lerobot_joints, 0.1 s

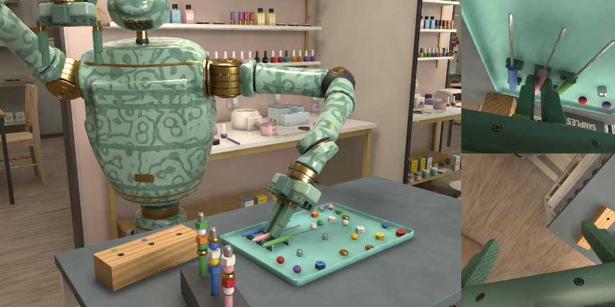R joints 143 23 -93 95 -93 125 -149, 403 -74 389, 0 0 -100, 0 100 0, 110. L joints 94 83 -108 105 122 -41 -35, 484 376 26, 39 -47 -79, 76 65 -1, 9. Torso joints 263. Base. Camera 1378 374 410, -97 -9 -23, -9 100 -1
{"right_j1.pos": 143.4, "right_j2.pos": 23.3, "right_j3.pos": -92.6, "right_j4.pos": 95.1, "right_j5.pos": -93.2, "right_j6.pos": 125.0, "right_j7.pos": -149.2, "right_grip.pos": 100, "left_j1.pos": 93.6, "left_j2.pos": 83.4, "left_j3.pos": -107.6, "left_j4.pos": 104.6, "left_j5.pos": 122.0, "left_j6.pos": -40.9, "left_j7.pos": -34.6, "left_grip.pos": 8, "t1.pos": 263.0, "forward.pos": 0.0, "left.pos": 0.0, "turn_left.pos": 0.0}

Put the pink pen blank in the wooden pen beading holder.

{"right_j1.pos": 143.4, "right_j2.pos": 23.3, "right_j3.pos": -92.6, "right_j4.pos": 95.1, "right_j5.pos": -93.2, "right_j6.pos": 125.0, "right_j7.pos": -149.2, "right_grip.pos": 100, "left_j1.pos": 94.1, "left_j2.pos": 83.7, "left_j3.pos": -107.3, "left_j4.pos": 104.9, "left_j5.pos": 121.9, "left_j6.pos": -41.7, "left_j7.pos": -33.9, "left_grip.pos": 0, "t1.pos": 263.0, "forward.pos": -0.2, "left.pos": 0.0, "turn_left.pos": 0.0}
